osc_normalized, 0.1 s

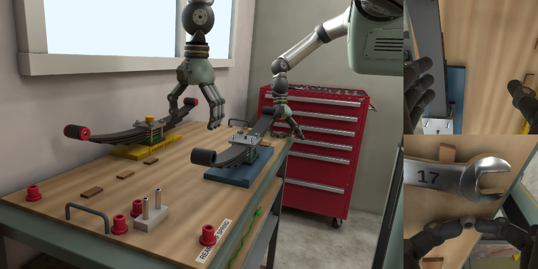R 323 -297 14, -19 29 -94, -94 -32 9, 12, tips 0 -18 128, 23 91 138, 0 12 130, -23 83 143. L 455 318 190, -1 1 -100, 100 0 -1, 93, tips 0 56 145, 23 -54 147, 0 -54 147, -23 -54 147. Base. Camera 150 967 343, 39 -89 -26, -91 -41 5

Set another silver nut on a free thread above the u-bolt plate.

[0.000, 0.000, 0.000, 0.000, 0.000, 0.000, 0.85, 0.000, 0.000, 0.000, 0.000, 0.000, 0.000, 0.000, 0.012, 0.006, 0.000, 0.000, 0.000, 0.000, 0.000, 0.000, 0.000, 0.000, 0.000, -0.48, 0.000, 0.000, 0.000, 0.000, 0.000, 0.000, 0.000, 0.000, 0.000, 0.000, 0.000, 0.000, 0.000, 0.000, 0.000]
